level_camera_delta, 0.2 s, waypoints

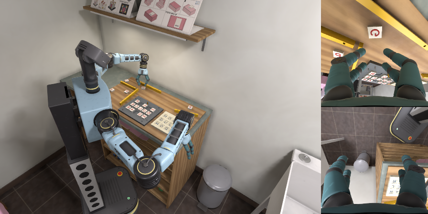R 143 804 630, 0 100 0, -83 0 55, 112, tips 19 -66 131, 19 66 131, -19 66 131, -19 -66 131. L -110 881 1368, -3 95 -32, 99 0 -11, 36, tips 19 26 131, 19 -26 132, -19 -26 131, -19 26 131. Base. Camera 967, 3 64 77, 100 -5 0

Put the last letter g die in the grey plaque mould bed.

R500500500t500500500i500500500m500500500r500500500 L504512520503494500499t500500500i500500500m500500500r500500500 B500500500
